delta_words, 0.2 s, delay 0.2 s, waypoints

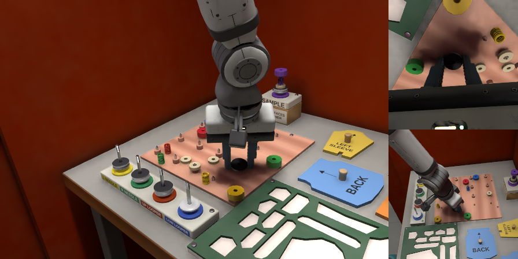R 53 352 555, 0 96 28, -100 -2 5, 31. Base. Camera 368, -4 45 89, 100 9 0

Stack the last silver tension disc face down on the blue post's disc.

R up 8 near 1 close 11 B500500500
